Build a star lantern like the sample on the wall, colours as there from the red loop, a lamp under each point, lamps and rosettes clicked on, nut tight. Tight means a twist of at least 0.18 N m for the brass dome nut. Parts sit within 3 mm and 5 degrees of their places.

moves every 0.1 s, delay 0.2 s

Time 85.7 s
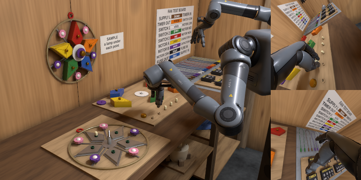C521 R594579640500600500469500595096t517487622i529606623m506607625r482607621e691538609 L527630534503599511482511402004t517465623i524444625m506443625r487460559e578607445

L467489460500486499500r500499499
L466496459500485499500
L466499459500485500500
L466500459500486501500
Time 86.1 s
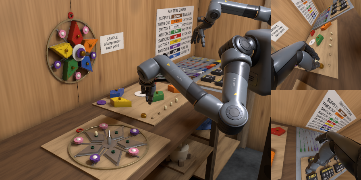C521 R594579640500600500469500595096t517487622i529606623m506607625r482607621e691538609 L514622520501599511501511401004t517465624i524444625m506443624r487458557e579604442

L466500459500486500500
L466500459499485500500
L466500460499485501500
L466501459499486501500
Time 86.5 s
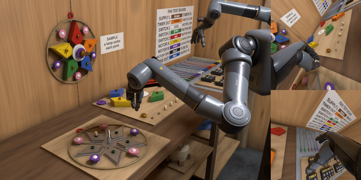C521 R594579640500600500469500595096t517487622i529606623m506607625r482607621e691538609 L498621502499599512523512403004t517465624i524444625m506443624r487458557e580603441

L467501460500486500500
L466500459500485500500
L466500460499485501500
L466501460499486501500
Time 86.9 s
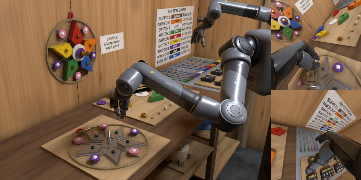C521 R594579640500600500469500595096t517487622i529606623m506607625r482607621e691538609 L484622487496599511541511409004t517465624i524444625m506443624r487458557e576601441

L467505460499486501500
L468510462499486501500
L472519468500486500500
L478527475500488500500
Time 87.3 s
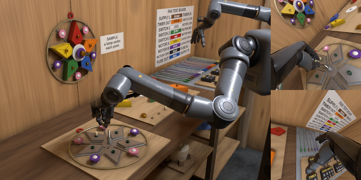C521 R594579640500600500469500595096t517487622i529606623m506607625r482607621e691538609 L467623468494599509562511422004t517465624i524444625m506443624r487458557e569598441

L488526486499492501500
L495520495499495501500
L499511500
L501504501
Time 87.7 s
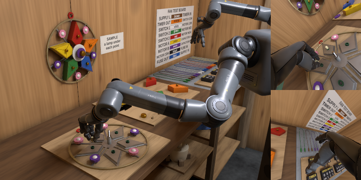C521 R593579640500600500469500595096t517487622i529606623m506607625r482607621e691538609 L458633459493599508573511432004t517465624i524444625m506443624r487458557e565599444

hold
hold
hold
hold
hold
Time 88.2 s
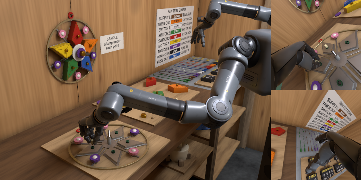C521 R594579640500600500469500595096t517487622i529606623m506607625r482607621e691538609 L458635459492599508573511433004t517465624i524444625m506443624r487458557e566600445

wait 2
L500503501498500500500
L500506501497500500500
L500507501497500500500
L500507501
L500505500
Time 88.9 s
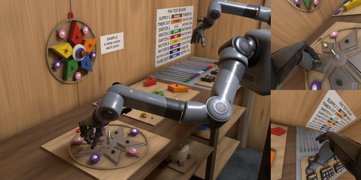C521 R593579640500600500469500595096t517487622i529606623m506607625r482607621e691538609 L458637459492600505573509433004t517465624i524444625m506443624r487458557e566600445

hold
hold
hold
L500502500t502483494i499508497m500507497r500500501
L500505500t503472488i499514495m500512494
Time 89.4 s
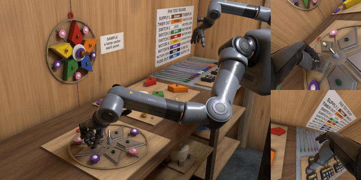C521 R593579640500600500469500595096t517487622i529606623m506607625r482607621e691538609 L458638459492600504573509433004t517465624i524444625m506443624r487458557e566601445

L500506500t505465483i499518492m500516491
L500508500r500499499
L500510500m500517491
L500511500
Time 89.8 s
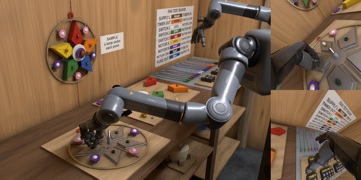C521 R594579640500600500469500595096t517487622i529606623m506607625r482607621e691538609 L458639459491600504573509433001t517462623i524446625m506444624r487458558e566601445

hold
hold
L499505500
L499499499t504474489i499513495m500513494
L499497500t501491497i500504498m500505498
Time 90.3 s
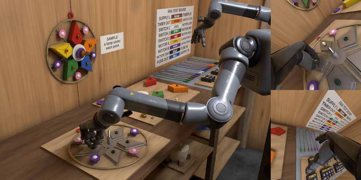C521 R594579640500600500469500595096t517487622i529606623m506607625r482607621e691538609 L458639459491599504573510433001t517462623i524446624m506444624r486457557e566601446

L499497500t500501500i500500499m500500499
L500497500t500501500i500499500m500499500
Lt500501500i500499500m500498500
Lt500501500i500499500m500498500
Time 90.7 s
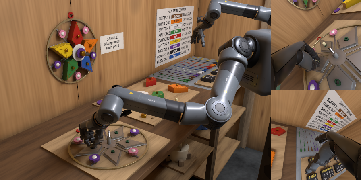C521 R593579640500600500469500595096t517487622i529606623m506607625r482607621e691538609 L458639459492600504573509433005t517465623i524444624m506442625r486457557e566601445

Lt500505499i501494499m500495499r500501501
Lt500509499i501489499m500491499r500501505
Lt500507500i501491500m500494500r500503507
L501499500t500502501i500497501m500498501r500502507
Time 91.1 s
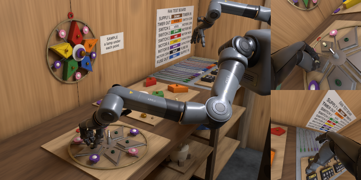C521 R594579640500600500469500595096t517487622i529606623m506607625r482607621e691538609 L458638459492600504573509433012t517468623i525440624m506438624r486458557e566601445

L501492501500501500500t500501501i500499501m500499501r500501505
L502481502500502500500
L507472510500506500500m500499500
L514467520501511500500r500500501
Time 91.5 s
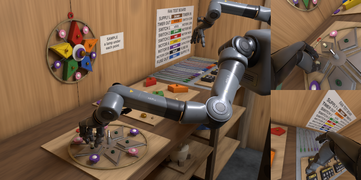C521 R593579640500600500469500595096t517487622i529606623m506607625r482607621e691538609 L458636460492600504573509432023t516473624i525434625m506434625r487460565e566600445

L520472530501514500500
L526482537500515500500
L529491541500515499500
L530497542501515499500
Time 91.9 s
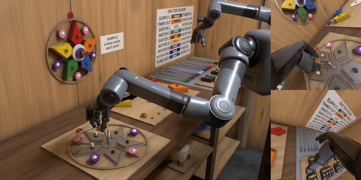C521 R594579640500600500469500595096t517487622i529606623m506607625r482607621e691538609 L464625467492600506563509423024t516473624i525433625m506433625r487460566e567598442

L530500542501515499500e511504499
L531500542501515499500
L532500541501515499500
L532500541501515499500
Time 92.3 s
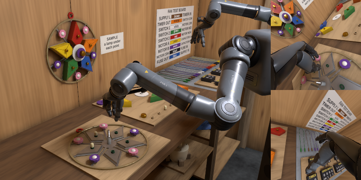C521 R593579640500600500469500595096t517487622i529606623m506607625r482607621e691538609 L479622487494600507541509409024t516473624i525433625m506433625r487460567e572600442

L532500541501515499500
L532500541501515499500
L533500540501515499500
L534500540501515500500
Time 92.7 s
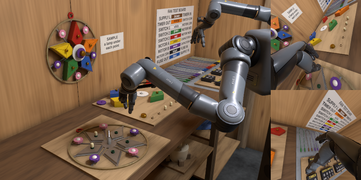C521 R594579640500600500469500595096t517487622i529606623m506607625r482607621e691538609 L494622504497600509521509403024t516473624i525433625m506433625r487460567e575602442

L534500539501515500500
L534500539501515499500
L534500539501515499500
L535500538500515499500
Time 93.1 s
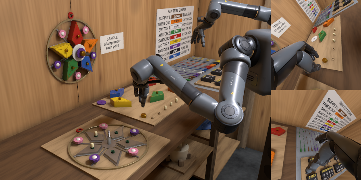C521 R594579640500600500469500595096t517487622i529606623m506607625r482607621e691538609 L509623521499599510498510401024t516473624i525433625m506433625r487460567e575603443

L535501537500514499500
L535502537501515499500
L533507535501514499500
L530513531501513500500
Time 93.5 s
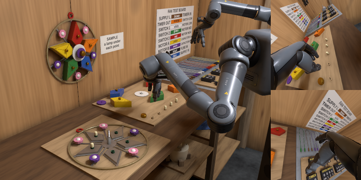C521 R594579640500600500469500595096t517487622i529606623m506607625r482607621e691538609 L526623537503599510476510403024t516473624i525433625m506433625r487460567e572605446

L521516521500509500500
L510516510500505500500
L504511503
hold
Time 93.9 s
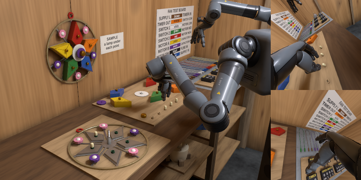C521 R594579640500600500469500595096t517487622i529606623m506607625r482607621e691538609 L537629548505599509461510409024t516473624i525433625m506433625r487460567e567606450

hold
L500500500
hold
hold
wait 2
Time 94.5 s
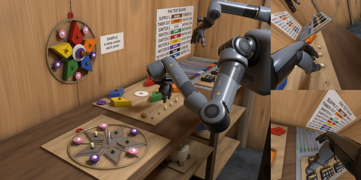C521 R593579640500600500469500595096t517487622i529606623m506607625r482607621e691538609 L538631548505599509460511409024t516473624i525433625m506433625r487460567e568607450

hold
L500505500
L500512501500501500500
L500517501
L500519500
L500517500
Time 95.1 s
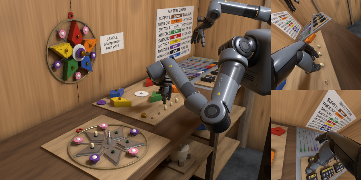C521 R594579640500600500469500595096t517487622i529606623m506607625r482607621e691538609 L538633548505599509460511409024t516473624i525433625m506433625r487460567e568607450

L500513500501500500500t500496500i500504500m500503500
L500508500t500494500i499506500m500506500
L500504500t500494500i499506500
Lt500495500i499506500m500506500
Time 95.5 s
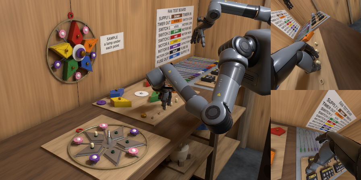C521 R594579640500600500469500595096t517487622i529606623m506607625r482607621e691538609 L538641548505599510459511409023t516473624i525434625m506433625r487460567e570608450

Lt500495500i499506500m500506500
Lt500495500i499507500m500506500
Lm500506500
Lt501496499i500503499m500502499
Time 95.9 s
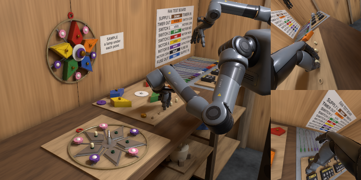C521 R594579640500600500469500595096t517487622i529606623m506607625r482607621e691538609 L538642548505599510459511409008t516466624i525442625m506441625r487460567e570608450

Lt501492497i500504498m500503498r500500498
Lt501489496i500505497m500503497r500500497
Lt501490497
Lr500500497
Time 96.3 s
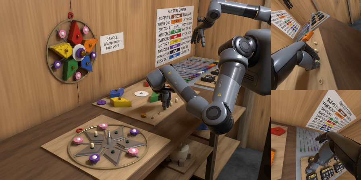C521 R594579640500600500469500595096t517487622i529606623m506607625r482607621e691538609 L538642548505599510459511409005t516465624i524444625m506443625r487460566e570608450

Lr500500497
L500498500
L500488500r500500497
L499477499500499500500
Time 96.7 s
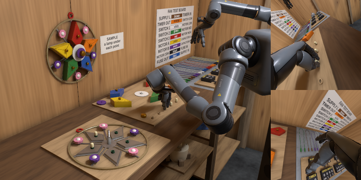C521 R594579640500600500469500595096t517487622i529606623m506607625r482607621e691538609 L538642548505599510459511409004t516464624i524444625m506443624r487460562e570608450

L494466493500497500500
L486461486500494500500r500499498
L477468476500490500500
L469479468500487499500
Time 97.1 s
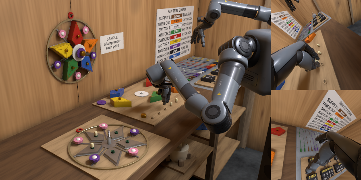C521 R594579640500600500469500595096t517487622i529606623m506607625r482607621e691538609 L536632547505599510461512409004t516464624i524444625m506443624r487460559e569607449

L466489463500487499500r500499499
L465495460499487500500
L466499459499486500500
L468500458500486500500
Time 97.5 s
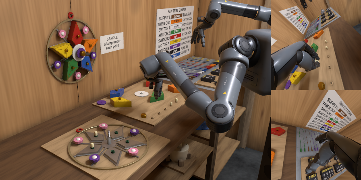C521 R594579640500600500469500595096t517487622i529606623m506607625r482607621e691538609 L523622535504599511477512403004t516464624i524444625m506443624r487459558e571604446

L470501457500486500500
L471500456499486500500
L472500456499487500500
L474501454499487500500
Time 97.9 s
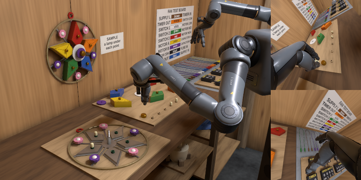C521 R594579640500600500469500595096t517487622i529606623m506607625r482607621e691538609 L508622517501599512498512401004t516464624i524444625m506443624r487458557e576603443

L476501453500486501500
L477500453500486501500
L479500453499486500500
L481500452499487500500
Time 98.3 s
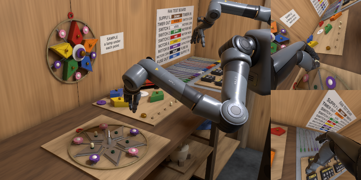C521 R593579640500600500469500595096t517487622i529606623m506607625r482607621e691538609 L496622498499599512519512402004t516464624i524444625m506443624r487458557e578602441

L482500451500487500500
L483501450500486500500
L485505451499486501500
L488511452499487501500
